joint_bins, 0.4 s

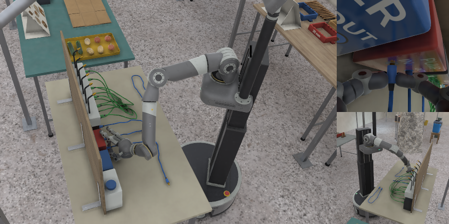R joints -21 96 43 80 72 -106 19, 628 375 858, 88 -21 -43, 29 -48 83, 8, tips 0 -18 156, 30 104 173, 0 13 159, -30 104 173. Torso joints 942. Base. Camera 231 1498 2454, 5 -68 -73, -98 -17 9

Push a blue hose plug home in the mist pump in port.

126 129 128 122 126 133 123 0 128 128 128 128 128 128 128 128 128 128 128 128 128 128 128 128
